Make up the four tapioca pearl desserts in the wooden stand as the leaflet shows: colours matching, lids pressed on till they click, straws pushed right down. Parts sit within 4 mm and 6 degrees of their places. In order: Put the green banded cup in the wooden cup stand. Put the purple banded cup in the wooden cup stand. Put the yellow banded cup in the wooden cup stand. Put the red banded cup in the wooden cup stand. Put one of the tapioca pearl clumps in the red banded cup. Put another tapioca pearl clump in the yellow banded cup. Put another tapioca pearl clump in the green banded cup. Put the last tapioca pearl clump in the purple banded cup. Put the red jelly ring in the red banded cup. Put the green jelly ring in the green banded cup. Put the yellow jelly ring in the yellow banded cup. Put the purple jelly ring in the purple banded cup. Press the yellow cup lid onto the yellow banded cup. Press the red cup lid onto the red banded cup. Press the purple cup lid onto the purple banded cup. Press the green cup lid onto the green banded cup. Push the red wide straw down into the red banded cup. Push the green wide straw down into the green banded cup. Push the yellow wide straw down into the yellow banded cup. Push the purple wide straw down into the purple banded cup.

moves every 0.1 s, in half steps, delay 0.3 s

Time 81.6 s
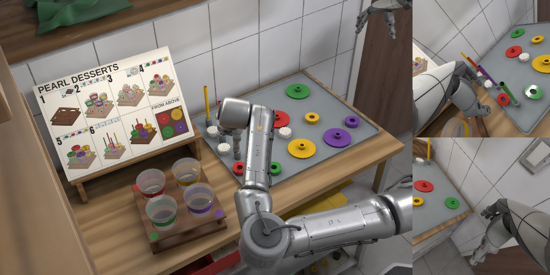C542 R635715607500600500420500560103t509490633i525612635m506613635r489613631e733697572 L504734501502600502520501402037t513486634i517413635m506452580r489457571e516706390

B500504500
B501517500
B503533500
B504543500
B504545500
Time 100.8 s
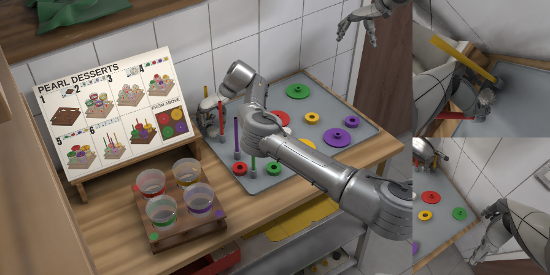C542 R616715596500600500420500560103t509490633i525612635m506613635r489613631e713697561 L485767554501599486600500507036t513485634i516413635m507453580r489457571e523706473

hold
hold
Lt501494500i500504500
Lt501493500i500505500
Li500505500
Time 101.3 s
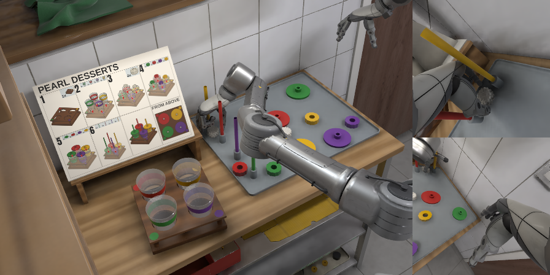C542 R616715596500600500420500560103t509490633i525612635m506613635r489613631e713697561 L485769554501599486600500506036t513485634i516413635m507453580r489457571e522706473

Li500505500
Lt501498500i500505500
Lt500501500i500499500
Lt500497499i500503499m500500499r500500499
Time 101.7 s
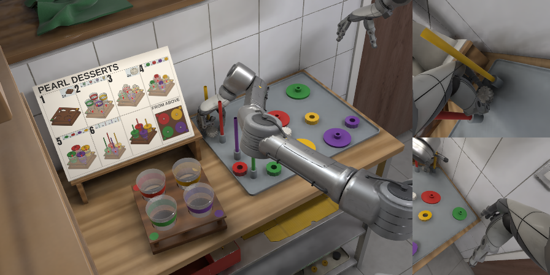C542 R616715596500600500420500560103t509490633i525612635m506613635r489613631e713697561 L485769554501599486600500506027t514479634i516419635m507453580r489457571e522706473

Lm500500497r500500497
L501492496t500496500i500505500m500500496
L501482496t500496500r500500497
L501454496500502500500m500500497r500499497
L501420496500504500500t500495499i500505499e501458498
L502394494500506500500t500495499e500440493
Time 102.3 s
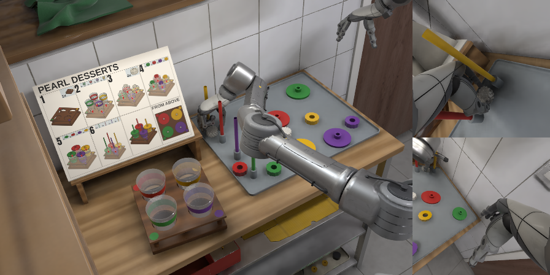C542 R616715596500600500420500560103t509490633i525612635m506613635r489613631e713697561 L485767554501599486600500506026t514479634i516420636m507453576r489457568e522705473

L503386492500508500500
L501386488500510500500
L502390484501510498500
L504396478500510497500
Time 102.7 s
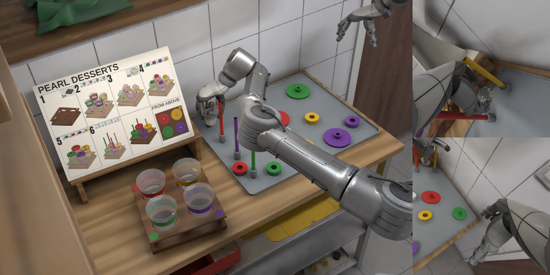C542 R616715596500600500420500560103t509490633i525612635m506613635r489613631e713697561 L486745553499599486600501501026t514479634i516420635m507453574r489456566e521694470

L507408470498510499500e495448474
L508430469500510500500
L508458469500508500500
L506484458498510499500
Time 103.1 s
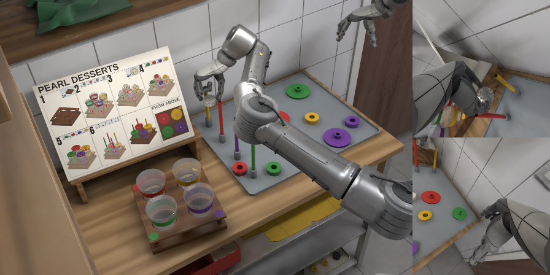C542 R616715596500600500420500560103t509490633i525612635m506613635r489613631e713697561 L486726550499599486600500494026t514479634i516420635m507453574r489456566e518682464

L510498435498514499500
L511502411501516498500t499495500i501504500m500500499r500500499
L508504394500516497500t499495500
L500506388498516499500t499495499e458494392
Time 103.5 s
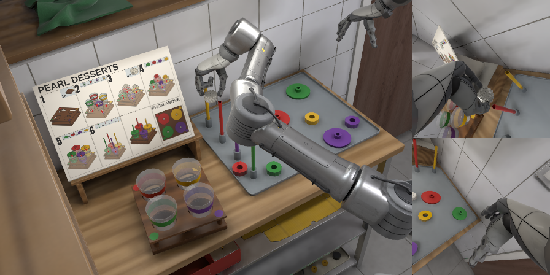C542 R616715596500600500420500560103t509490633i525612635m506613635r489613631e713697561 L488721541497599486599501486026t514479634i516420635m507453574r489456566e512678453

L493508388498512499500t499495499e466494391
L485508392500508497500t499495499e474498394
L478508395498506496500t499496499
L471508397497506498500t499496499
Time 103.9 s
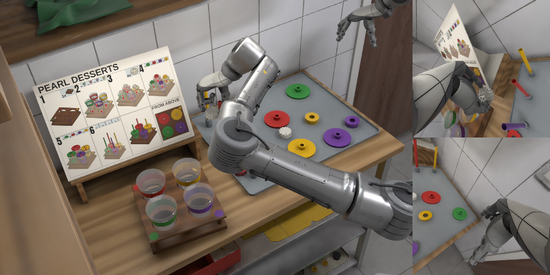C542 R616715596500600500420500560103t509490633i525612635m506613635r489613631e713697561 L488722519495599487597502475026t514478634i516420636m507453573r489456565e502676429

L465508395t499496499
L458508395t499495499
L453508398t499495499
L448508402501498498500t499495499
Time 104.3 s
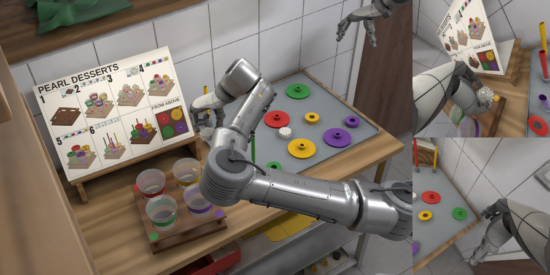C542 R616715596500600500420500560103t509490633i525612635m506613635r489613631e713697561 L481725495495599487596501471026t514479634i516420636m507453573r489456565e498677406

L445508405501496498500t499496500
L443508406498494499500t499496500i501505499
L439508408497494500500t499495500
L436510411499492502500t499495499
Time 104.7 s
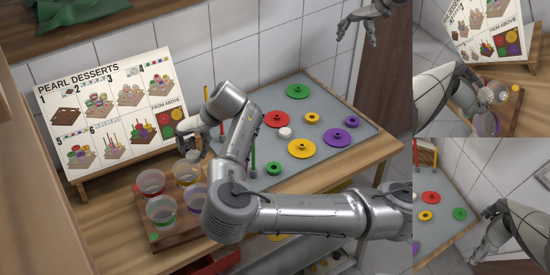C542 R616715596500600500420500560103t509490633i525612635m506613635r489613631e713697561 L471727477496599487596500472026t514478634i516420636m507453573r489456565e500678385

L434510414500492500500t499495499
L441514425500494500500t499495499
L454520441500494500500t499495499
L472528464t499495499
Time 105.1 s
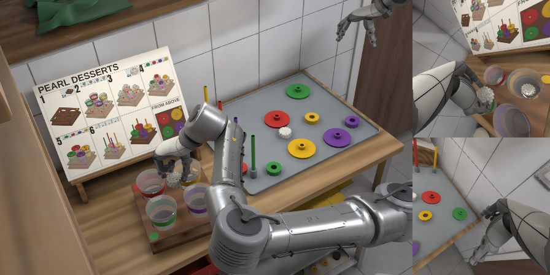C542 R616715596500600500420500560103t509490633i525612635m506613635r489613631e713697561 L457729458497599486597500477026t514479634i517421635m507453573r489456565e504679371

L487534483t499495499
L496534492t500495499
L502528497t500495500
L503520500t500495500
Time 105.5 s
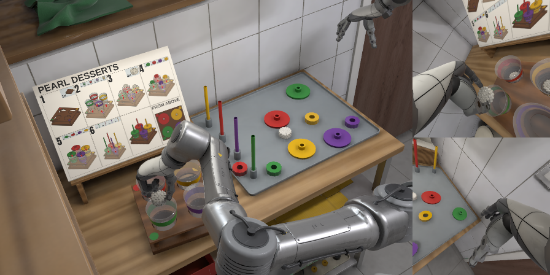C542 R616715596500600500420500560103t509490633i525612635m506613635r489613631e713697561 L449736450498599486598499479026t514479634i517421635m507453573r489456565e506679366

L503510500t500495499
L501504498t500495499
hold
L503498500
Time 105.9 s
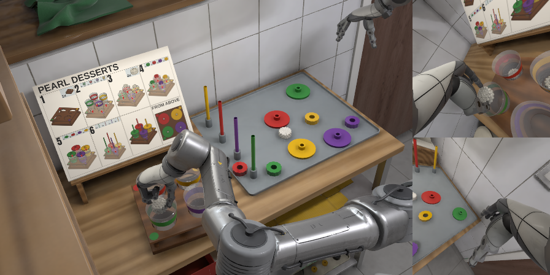C542 R616715596500600500420500560103t509490633i525612635m506613635r489613631e713697561 L449740449498599486598499480026t514479634i517421635m507453573r489456565e506680366

L503498500
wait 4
L504496501
hold
hold
hold
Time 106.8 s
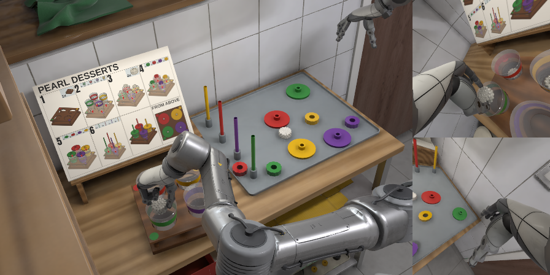C542 R616715596500600500420500560103t509490633i525612635m506613635r489613631e713697561 L449741450498599486598499480026t514479634i517421635m507453573r489456565e506680366

L504506501
L509512502
L507514500e498496506
L504510498
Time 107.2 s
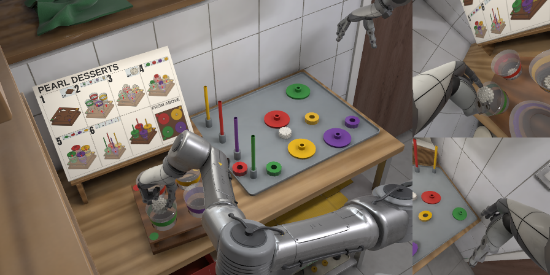C542 R616715596500600500420500560103t509490633i525612635m506613635r489613631e713697561 L450741450498599486598499480026t514479634i517421635m507453573r489456565e506681366

L503504500502500501500
hold
hold
hold
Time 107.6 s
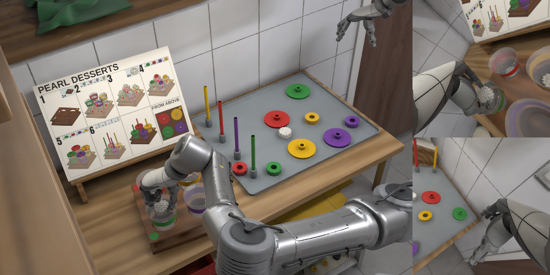C542 R616715596500600500420500560103t509490633i525612635m506613635r489613631e713697561 L450744450497599486598500480026t514479634i517421635m507453573r489456565e506680366

Lt499505500i499497500
hold
Li499497500
Lt499505500i499497500
hold
Li499497500
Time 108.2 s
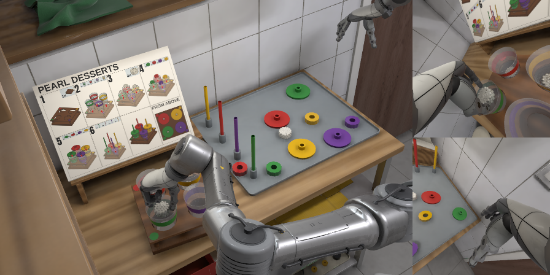C542 R616715596500600500420500560103t509490633i525612635m506613635r489613631e713697561 L450744450497599487598500480029t513482634i516419635m507453573r489456565e506680366

hold
Lt499505500i499497500
hold
hold
L503494500t500496500i501502500m500500507r500501506
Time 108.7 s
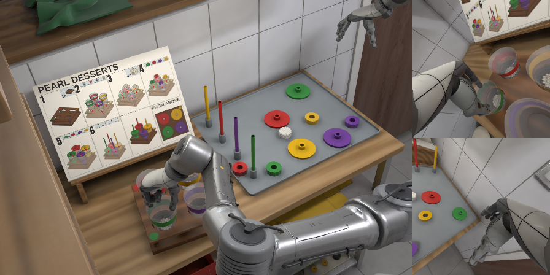C542 R616715596500600500420500560103t509490633i525612635m506613635r489613631e713697561 L450744450497599487598500480030t513482634i515420635m507453573r489456565e506680366

L503486500t501495500
L504464498
L502448497i501503500m500499500r500500501
L501458498t500498500i501504500m500500497r500500498
L502480501t500501500i500499500m500500501r500500501
